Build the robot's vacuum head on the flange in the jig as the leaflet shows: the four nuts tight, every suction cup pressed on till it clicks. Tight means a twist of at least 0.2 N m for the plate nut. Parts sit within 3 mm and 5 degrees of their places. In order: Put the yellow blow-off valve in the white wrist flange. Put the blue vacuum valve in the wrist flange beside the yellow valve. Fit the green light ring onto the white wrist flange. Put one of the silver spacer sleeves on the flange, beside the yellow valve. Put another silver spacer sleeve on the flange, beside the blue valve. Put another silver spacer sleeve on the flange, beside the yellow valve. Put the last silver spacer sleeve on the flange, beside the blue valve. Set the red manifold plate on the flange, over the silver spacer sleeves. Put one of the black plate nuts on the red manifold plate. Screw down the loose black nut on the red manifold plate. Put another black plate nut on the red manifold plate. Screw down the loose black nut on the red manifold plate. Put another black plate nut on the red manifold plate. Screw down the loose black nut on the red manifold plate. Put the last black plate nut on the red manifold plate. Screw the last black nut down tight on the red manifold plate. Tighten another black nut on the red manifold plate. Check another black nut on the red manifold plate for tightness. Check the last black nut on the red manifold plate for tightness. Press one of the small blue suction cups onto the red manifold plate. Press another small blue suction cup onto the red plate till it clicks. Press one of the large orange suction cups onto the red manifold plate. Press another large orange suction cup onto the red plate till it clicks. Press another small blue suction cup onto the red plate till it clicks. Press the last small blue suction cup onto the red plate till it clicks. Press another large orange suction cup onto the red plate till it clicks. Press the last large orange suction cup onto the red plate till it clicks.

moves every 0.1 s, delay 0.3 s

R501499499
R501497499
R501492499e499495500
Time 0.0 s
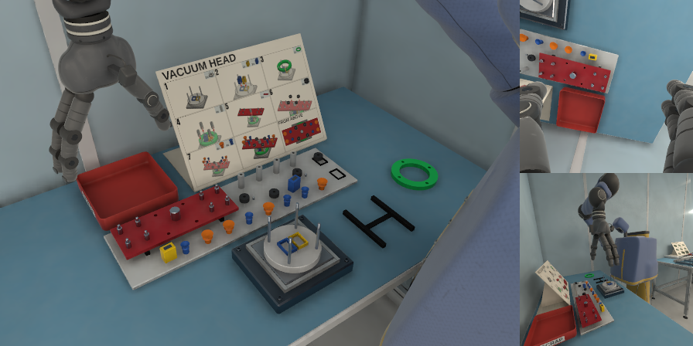C539 R441608404499600500429500429152t500408677i515590678m485590678e540524454

R501486499e499488501
R501479499e499482500
R501475499e499480498
R501473499e500479498
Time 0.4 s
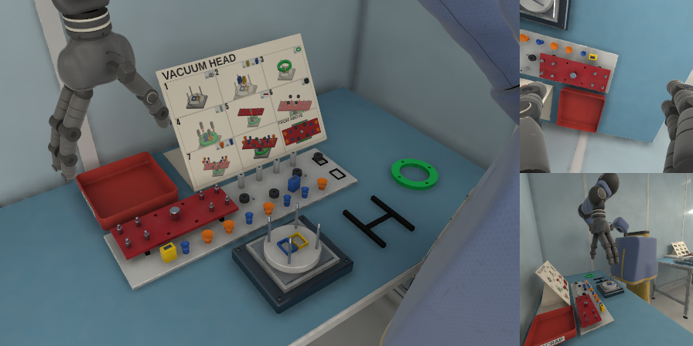C539 R441606404499600500429500429152t500408677i515590678m485590678e540523454

R501476499e499480499
R501479500e499481500
R501481500e498482501
R501480499e498482501
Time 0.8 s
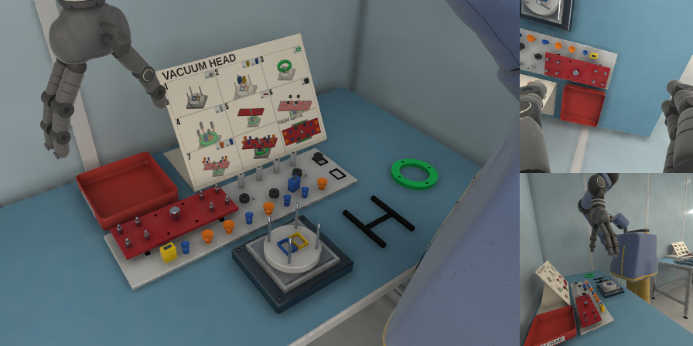C539 R441596404499600500429499430152t500408677i515590678m485590678e540514453

R501478499e498481500
R501477499e499480499
R501478499e499481500
R501479499e498482500
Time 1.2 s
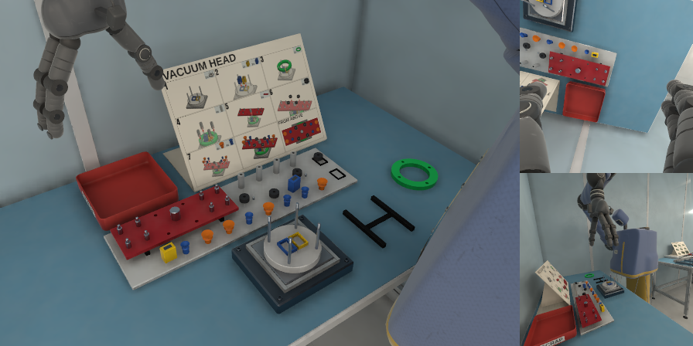C539 R441587404499600500429500429152t500408677i515590678m485590678e540505453

R501480499e498482501
R501479499e498481501
R501480499e498481501
R501484499e498483503
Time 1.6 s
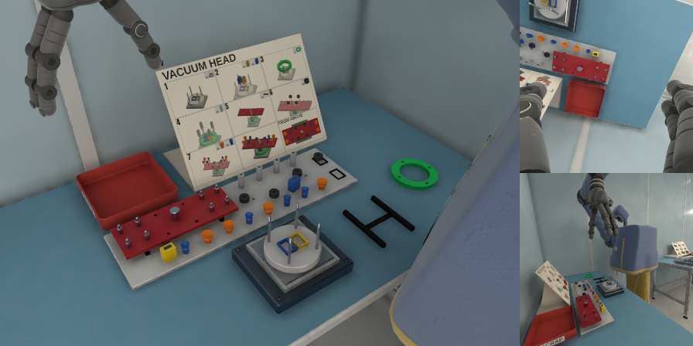C539 R441578404499600500429500429152t500408677i515590678m485590678e540496453

R501490499e498490503
hold
hold
hold
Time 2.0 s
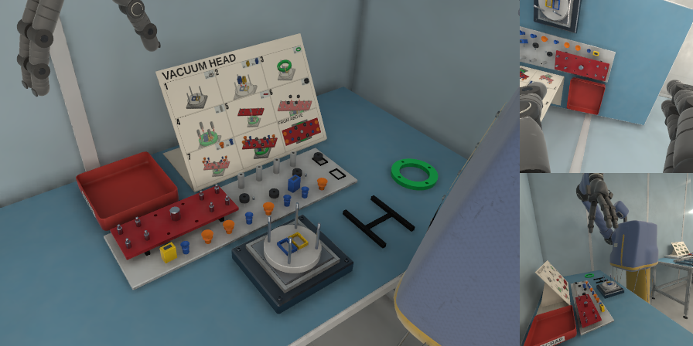C539 R441571404499600500429500429152t500408677i515590678m485590678e540488453

hold
hold
B499501499
B496506497
B491514494
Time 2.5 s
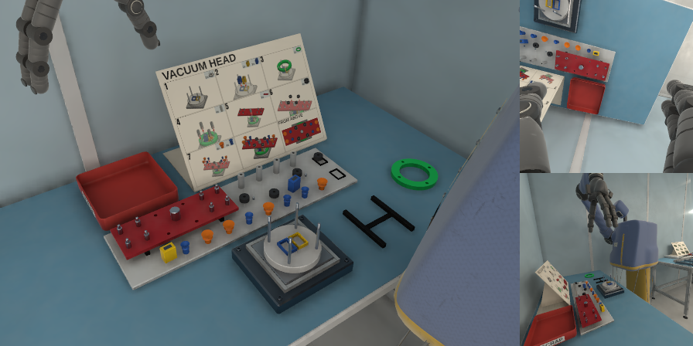C539 R441571404499600500429499429152t500408677i515590678m485590678e540487454

B486522490
B482529487
B478535484
B474541481
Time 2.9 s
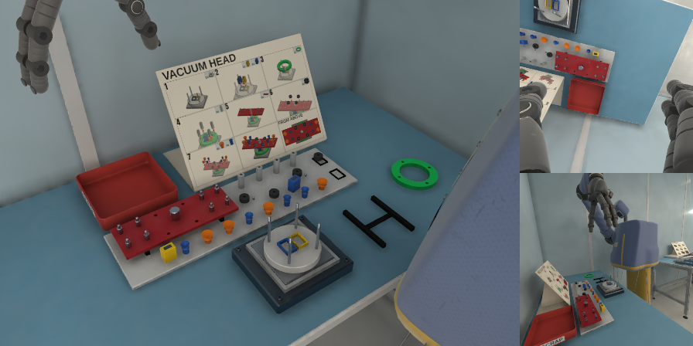C539 R441571403499600500428499430152t500408677i515590678m485590678e540487451

B471547478
B468552476
B466556475
B464558474
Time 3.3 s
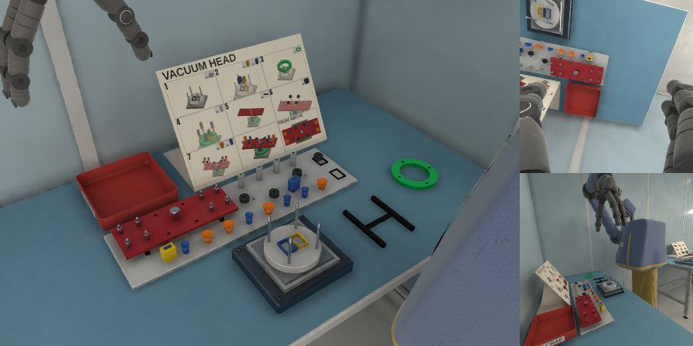C539 R439571393499600500425499434152t500408677i515590678m485590678e540487437

B463559473
B463560473
R501499500 B464560473
B465557474
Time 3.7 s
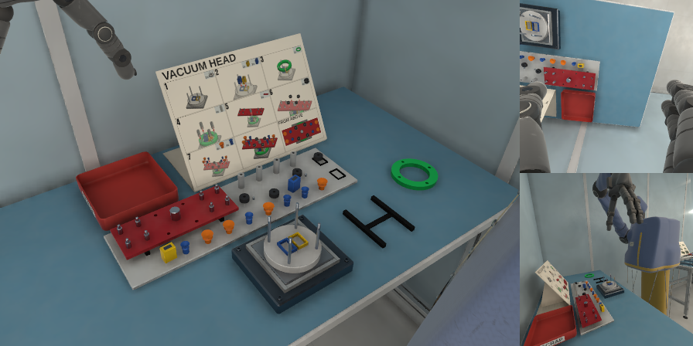C539 R435571379499600500420499439152t500408677i515590678m485590678e539487416

B466554475
B468551477
B472546479
B475540482
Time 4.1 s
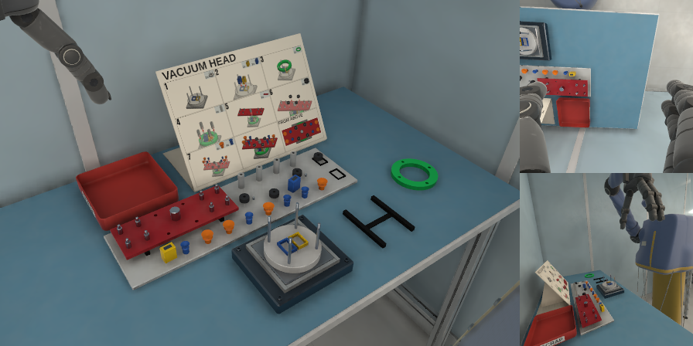C539 R429571364499600500416500446152t500408677i515590678m485590678e536487392

B479534485
B483527488
B488519491
B493511494
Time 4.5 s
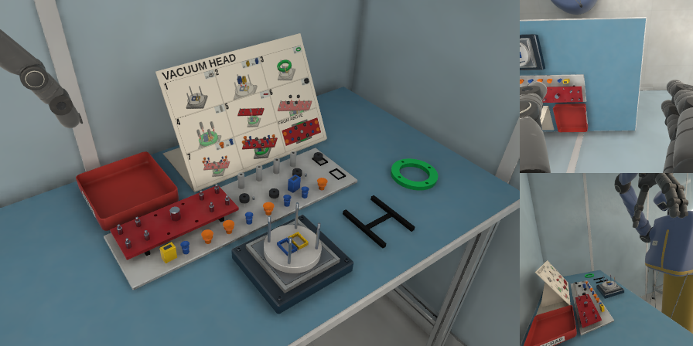C539 R424571353499600500413500451152t500408677i515590678m485590678e533487374

hold
hold
hold
hold
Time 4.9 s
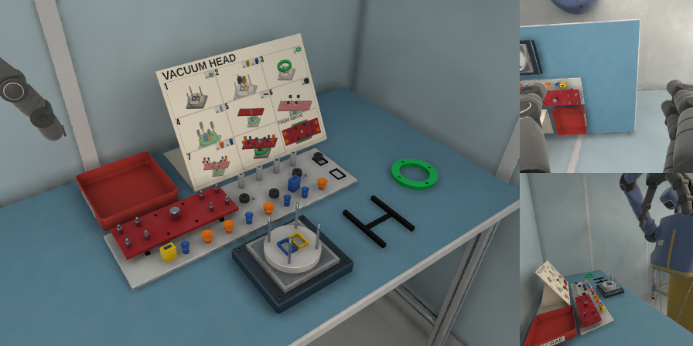C539 R421571348499600500411500454152t500408677i515590678m485590678e531487366

hold
hold
hold
hold
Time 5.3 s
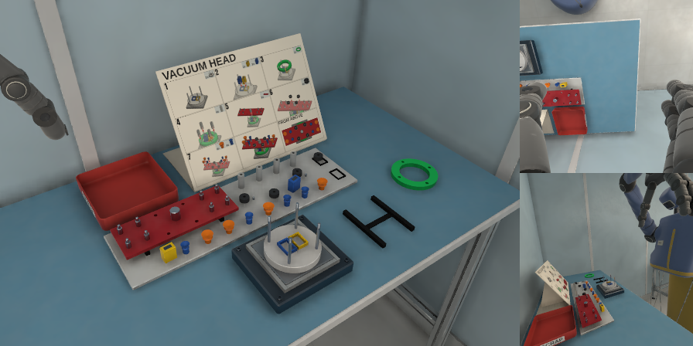C539 R422571349499600500411499454152t500408677i515590678m485590678e531487366

hold
hold
hold
hold
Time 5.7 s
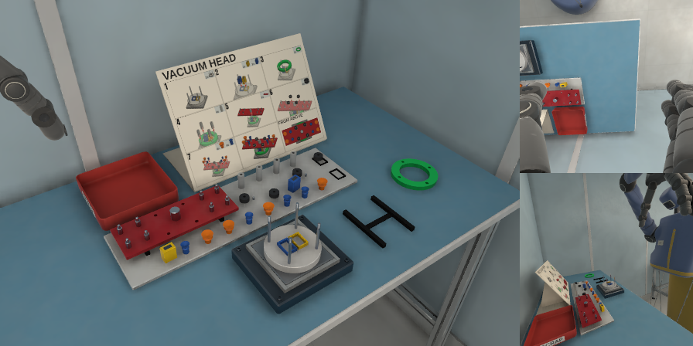C539 R421571349499600500411500454152t500408677i515590678m485590678e531487366

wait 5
R503503502500497500500t500506500i500494500m500494500e503497499
R505509507500493500500t500512500i500488500m500488500e508492499
R507515512500490500500t500511500i500489500m500489500e512490500
R509521515500487500500t500509499i500490499m500490499
R511526518500485500500t500507499i500489499m500489499
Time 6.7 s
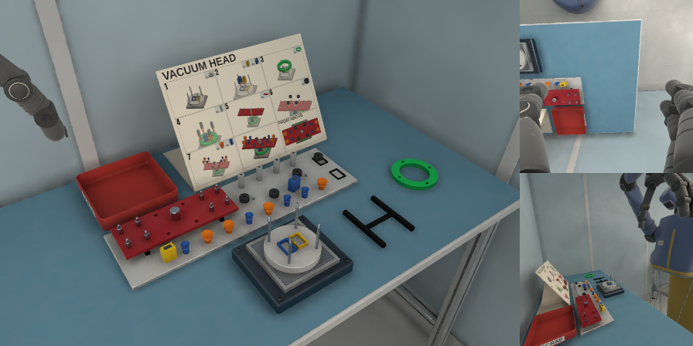C539 R422572349500600500413500451151t500412677i515586679m485586679e532486366

R512530521499483500500t500506500i500489500m500489500
R512531522499482501500t500506500i500488500m500488500
R512531520500482501500t500507500i500488500m500488500
R512531519500483500500t500508500i500488500m500488500
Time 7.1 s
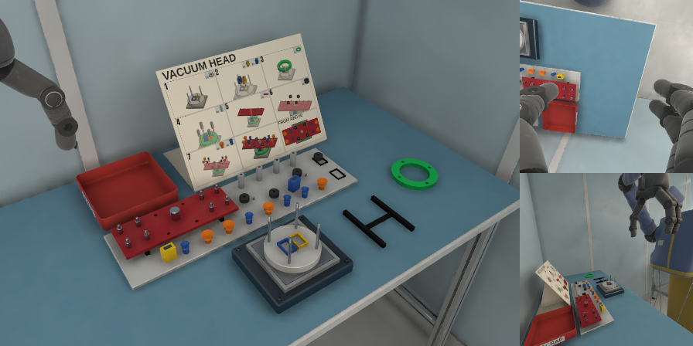C539 R426582357500600500424500434123t500425676i515570678m485570678e536484369

R512531519500483500500t500508500i500488500m500488500
R511531520500483500500t500509500i500488499m500488499
R511531521500483500500t500509500i500488493m500488493e506510515
R511531520500482500500t500510500i500488488m500488488e505509514
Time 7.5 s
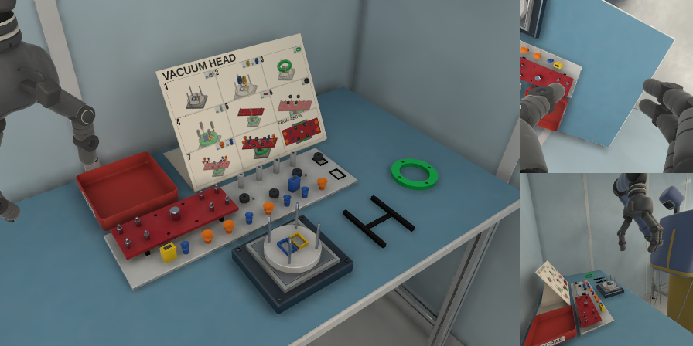C539 R431597366500600499445500417100t500434677i515556678m485556678e540489379

R511531520500482500500t500510500i500487484m500487484e505511515
R511532520500483500500t500510498i500489489m500489489e504512515
R512532520499483500500t500512490i500490494m500490494e504512514
R511531520500483501500t500512486i500491499m500491499e504512513
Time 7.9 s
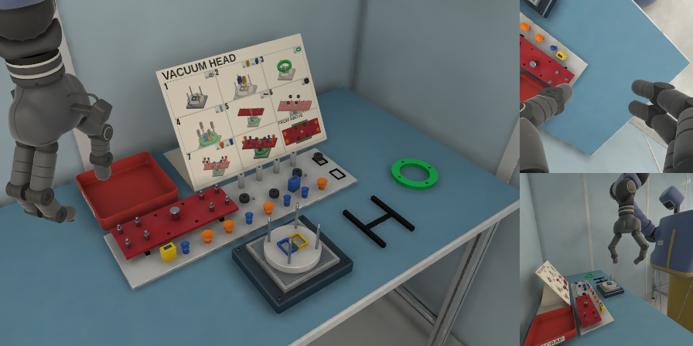C539 R435611375501600499469499405071t500445677i515539668m485539668e542493385

R511532519500483501500t500512485i500495500m500495500e502513512
R511531519500483500500t500510491i500495500m500495500
R510530520500483500500t500507496i500496500m500496500
R510532520500483501500t500506499i500496500m500496500
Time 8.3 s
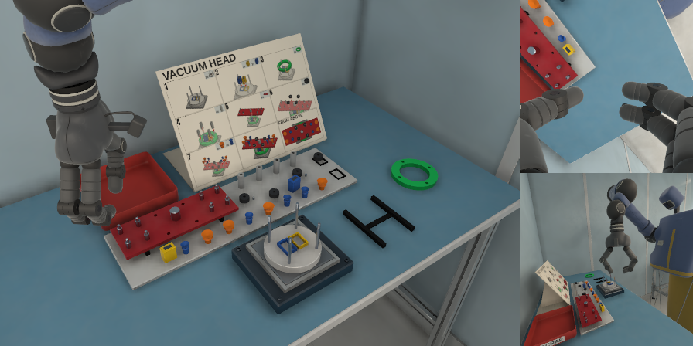C539 R440626385501600498494499400042t500461665i515526660m485526660e544498391

R511533520500483501500t500505500
R511532520500483500500t500507500e498513509
R511531519500483500500t500504499i500498499m500498499e497512507
R510531518500483501500t500503500i500500499m500500499e497515509
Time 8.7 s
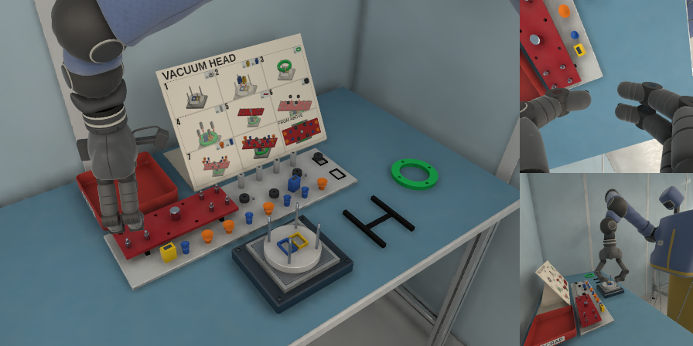C539 R445640394501600498520498402028t500471658i515522660m485522660e545503396

R510531518500484501500t500501499i500498499m500498499e500523516
R509529517500486500500t500504499i500496499m500496499e502528520
R508525515500488500500t500501501i500501501m500501501e503528519
R506519510500491500500t500500501e502521513
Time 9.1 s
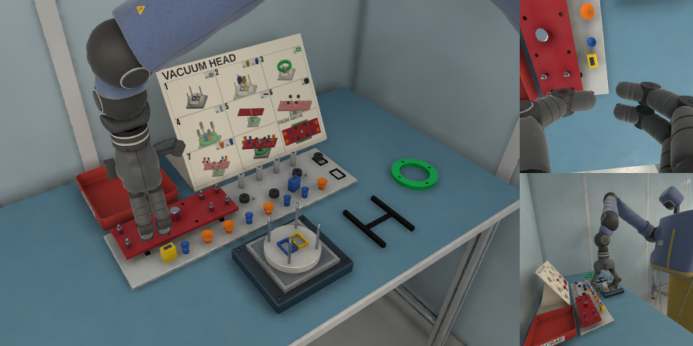C539 R449654403501600498545497411021t500476658i515520659m485520659e544508399

R504513505500494500500
R501505501501497500500
hold
hold
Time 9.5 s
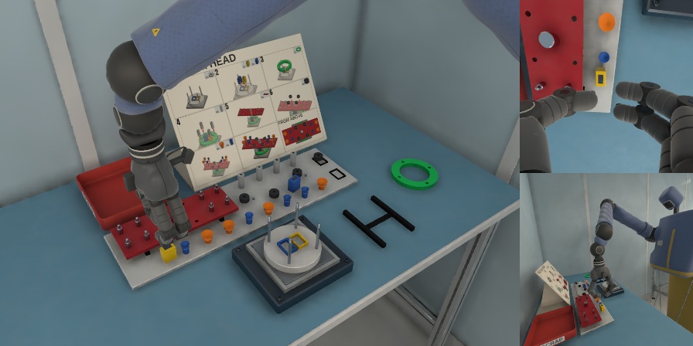C539 R453665409502600497559497419020t500478659i515520660m485520660e546518407

R500499499500500500500
R500501500
R499512501e500522512
R499523502e499533516
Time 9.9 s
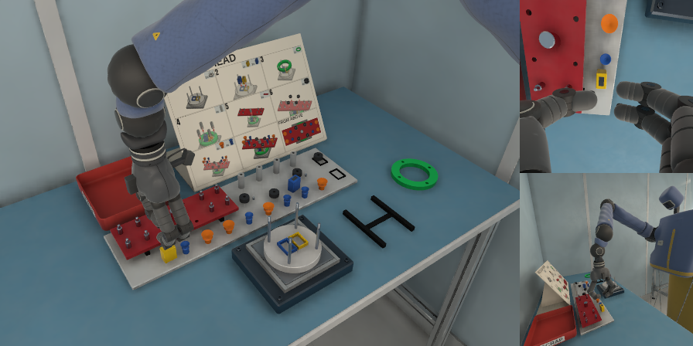C539 R453666409502600498560497420021t500477659i515521660m485521660e545519407

R499529502e495530511
R499526501500499500500e494522506
R499518498e495516504
R500510498e497510502
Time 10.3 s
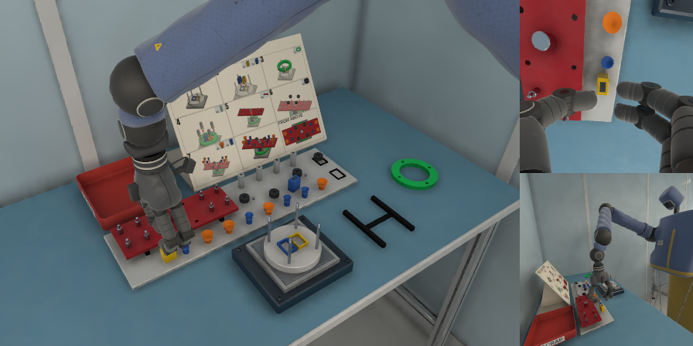C539 R453673411502600497560497420021t500477659i515521660m485521660e546526411

R500503498
hold
hold
Rt500506500i500495500m500495500
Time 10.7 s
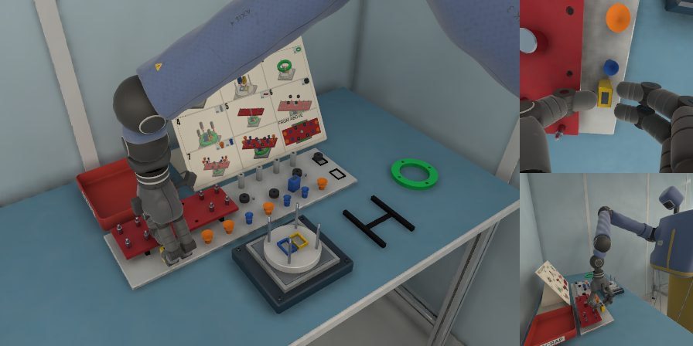C539 R453680411502600497561497421021t500477659i515521660m485521660e544532412

hold
Ri500495500m500495500
Rt500498500i500498500m500498500
Rt500500499i500498499m500498499
R500500499t500502498i500498498m500498498
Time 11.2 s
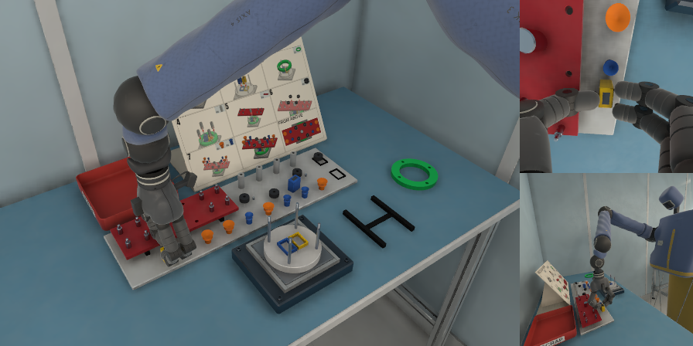C539 R452680411502600497561497421014t500482659i515518660m485518660e544532412

Rt500504498
Ri500498499m500498499
Rt500503499
hold
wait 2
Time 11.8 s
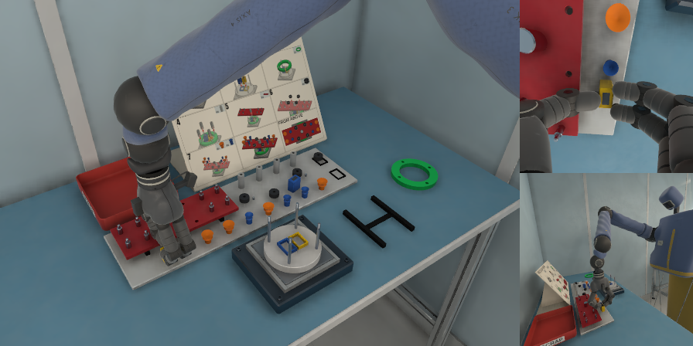C539 R453680411502600497561497421011t500482658i515516659m485516659e544532412

R501489499500499500500
R505478499500497500500
R515466499500491500500
R525461499500484500500t500503498i500497499m500497499
R534461499500478500500t500504498e532468501
R540466499500474500500i500496499e538475506
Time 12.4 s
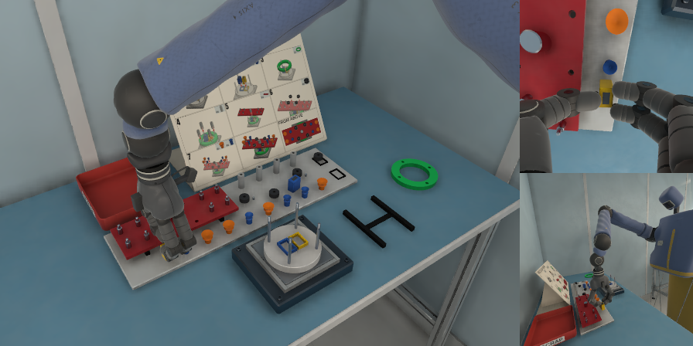C539 R453676411502600497563497422011t500482658i515516660m485516660e545529412

R542470500499472499500t500505498m500496499
R544474500499471499500i500495498m500495498e539479504
R544477499499470499500t500506497e543485507
R546479500500470499500e542483504
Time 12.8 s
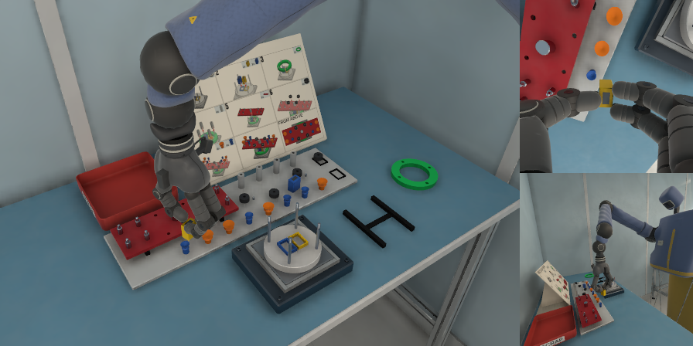C539 R467660411501600499583498445011t500482658i515516660m485516660e560515413

R546482500500469499500e543488505
R546485499499469499500e546493507
R547490499499469499500e548503511
R547494500500469499500e548507512
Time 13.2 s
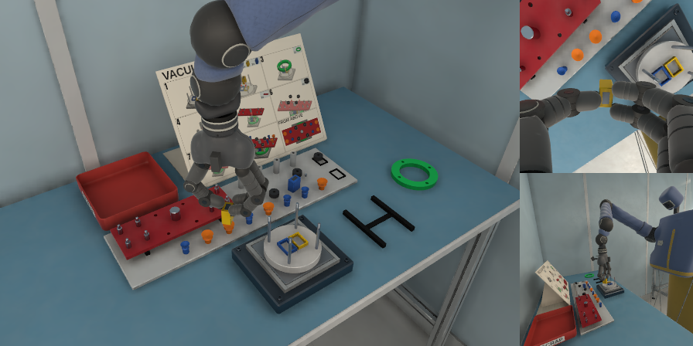C539 R487650411502600500599498486011t500482658i515515660m485515660e579505414

R544504499500471499500e542512512
R538512499500475499500e536520515
R524516499499483499500e522522514
R510516499500492499500
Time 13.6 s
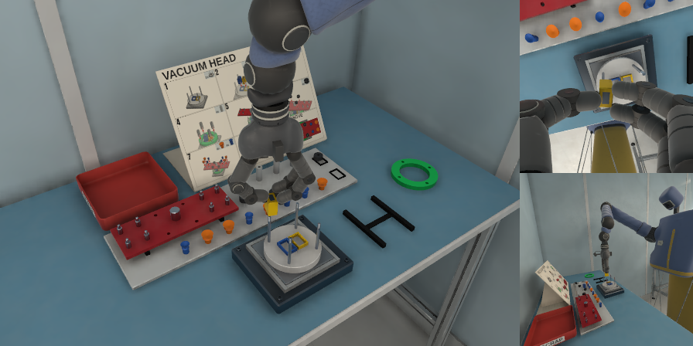C539 R507646412502600501595498533011t500482658i515515660m485515660e600504418

R502511498500497499500
R500504498
hold
hold
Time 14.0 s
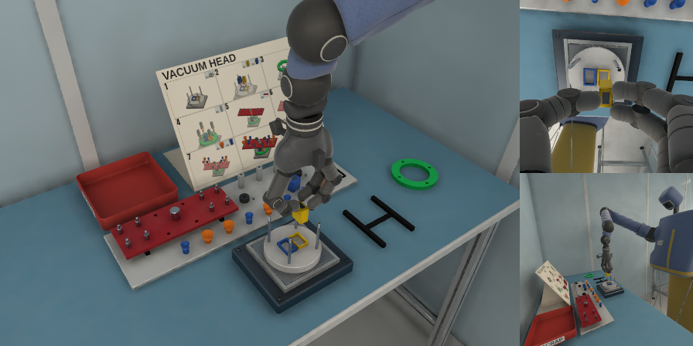C539 R519652412502600501583498556011t500482658i515515660m485515660e610511423

hold
hold
hold
hold
